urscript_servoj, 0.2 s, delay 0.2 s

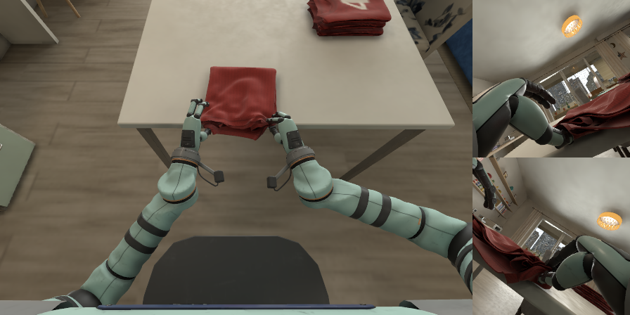R joints 26 45 -56 120 -42 -58 119, 482 -93 26, 73 34 -59, 61 6 79, 0, tips 13 30 105, 18 43 106, 3 42 106. L joints 5 12 -32 115 -63 -32 97, 489 74 44, 82 -29 -50, -55 -13 -83, 51, tips 13 -5 105, 18 -68 105, 4 -70 105. Torso joints 184. Base. Head 0 54. Camera 165 -1 498, 41 0 -91, 0 -100 0
servoj([0.4456, 0.7821, -0.9833, 2.0879, -0.7415, -1.0062, 2.0723]) # right
rq_move(255) # right
set_thumb([0.013, 0.030, 0.105]) # right
set_index([0.018, 0.043, 0.106]) # right
set_middle([0.003, 0.042, 0.106]) # right
servoj([0.0798, 0.2141, -0.5512, 2.0128, -1.1079, -0.5587, 1.6984]) # left
rq_move(95) # left
set_thumb([0.013, -0.005, 0.105]) # left
set_index([0.018, -0.068, 0.105]) # left
set_middle([0.004, -0.070, 0.105]) # left
set_torso([0.184])
set_base([0.000, 0.000, 0.0000])
set_head([-0.0019, 0.9407])

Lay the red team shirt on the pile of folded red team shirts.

set_thumb([0.020, 0.073, 0.077]) # right
set_index([0.014, 0.013, 0.087]) # right
set_middle([0.004, 0.026, 0.096]) # right
servoj([0.0849, 0.2199, -0.5499, 2.0164, -1.0379, -0.5672, 1.6602]) # left
rq_move(135) # left
set_thumb([0.013, -0.011, 0.105]) # left
set_index([0.018, -0.060, 0.105]) # left
set_middle([0.004, -0.062, 0.105]) # left
